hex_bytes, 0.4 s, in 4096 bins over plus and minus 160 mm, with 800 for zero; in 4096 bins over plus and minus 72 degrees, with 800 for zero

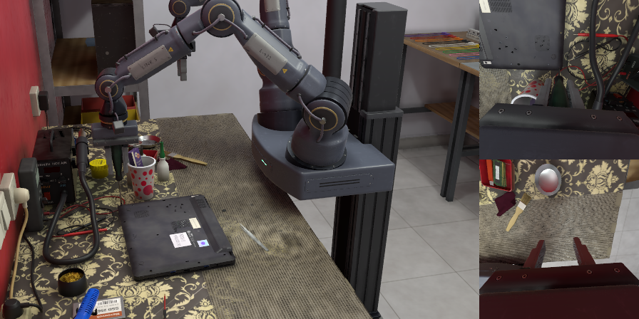R -186 514 1838, 0 100 0, -24 0 97, 50. L -307 619 1327, 0 100 0, -97 0 -24, 26. Base. Camera 747, 0 41 91, 100 -1 0

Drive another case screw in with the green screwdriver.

8008008008008008008A77FB7FF818800800800FFF800800800
